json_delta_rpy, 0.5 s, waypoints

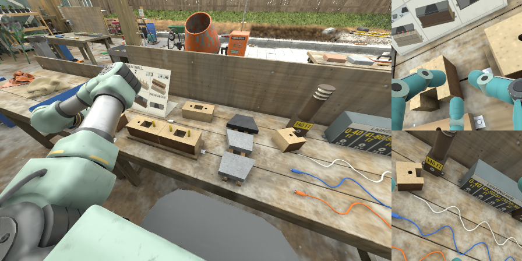R 505 -420 1186, 79 0 -62, 0 -100 0, 142, tips 0 -82 147, 71 41 147, -71 41 147. L 432 621 955, 80 11 -59, 12 -99 -1, 31, tips 0 24 146, 20 -11 146, -21 -12 146. Base. Head 21 44. Camera 101 29 1369, 66 25 -70, 35 -94 0

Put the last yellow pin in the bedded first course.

{"right": {"position": {"x": -0.1, "y": 0.7, "z": -0.1}}, "left": {"position": {"x": -49.8, "y": 199.2, "z": -41.7}, "rotation": {"roll": -0.3, "pitch": -4.9, "yaw": 22.4}, "thumb": {"thumb_x": 0.0, "thumb_y": 0.1, "thumb_z": 0.0}, "index": {"index_x": -0.1, "index_y": -0.1, "index_z": 0.1}, "middle": {"middle_x": 0.0, "middle_y": 0.0, "middle_z": -0.1}}, "base": {"forward": 0.0, "left": -0.1, "turn_left": 0.0}}
